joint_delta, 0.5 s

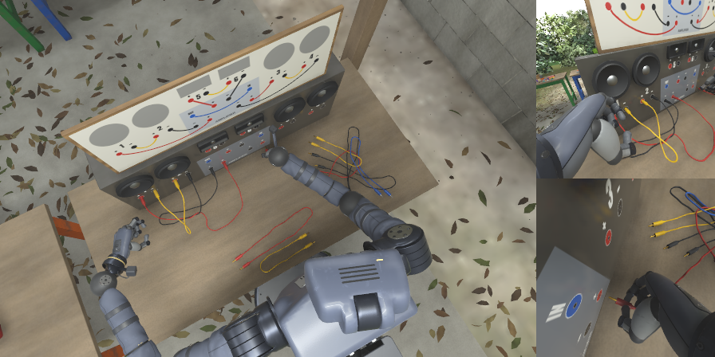R joints 31 7 -34 78 6 -88 138, 614 -105 50, 44 47 -77, -5 -84 -54, 0, tips 17 36 105, 19 56 107, 6 45 63, -11 43 56, -22 42 51. L joints -4 59 9 88 112 -54 -30, 507 418 205, 15 -57 -81, -93 19 -31, 12, tips 17 -28 106, 17 -66 108, 7 -44 74, -10 -40 66, -21 -39 60. Torso joints 806. Base. Camera 171 118 1355, 25 -13 -96, -47 -88 0

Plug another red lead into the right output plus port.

R503498500494499501504501t504524483i505478483m500499501r500500500l501500501 L500500500500500499500499t500500500i500500500m500500500r500500500l501500500 B500500500
